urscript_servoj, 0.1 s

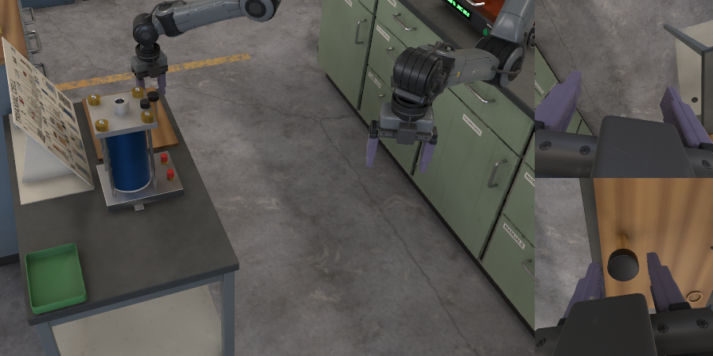R joints -13 19 101 50 -27 -69 -112, -82 -707 114, 0 0 -100, 61 -79 0, 52. L joints 24 -12 -37 89 12 -115 28, 461 -55 394, 0 0 -100, 0 -100 0, 94. Torso joints 648. Base. Camera 1428 -232 1191, -74 -6 -67, -11 99 4
servoj([-0.2280, 0.3335, 1.7623, 0.8746, -0.4757, -1.2045, -1.9582]) # right
rq_move(113) # right
servoj([0.4103, -0.2174, -0.6531, 1.5453, 0.2036, -2.0070, 0.4939]) # left
rq_move(0) # left
set_torso([0.648])
set_base([0.000, 0.000, 0.0000])

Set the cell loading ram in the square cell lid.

servoj([-0.2382, 0.3558, 1.7391, 0.7995, -0.4508, -1.1486, -1.9676]) # right
rq_move(184) # right
set_base([0.000, 0.000, -0.0004])
